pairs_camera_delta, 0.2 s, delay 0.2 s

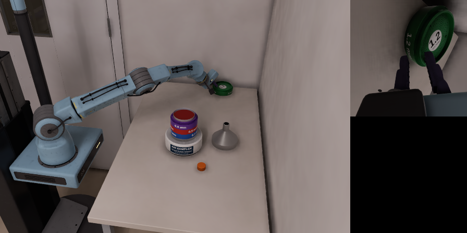R 196 -145 1698, 55 44 71, 66 -75 -5, 25. Base. Camera 890, 0 -82 -58

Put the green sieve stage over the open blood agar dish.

position x=+3 y=+7 z=+6 rotation rx=-1.1 ry=-0.2 rz=+1.1 | base forward=+0 left=+0 turn_left=+0.0
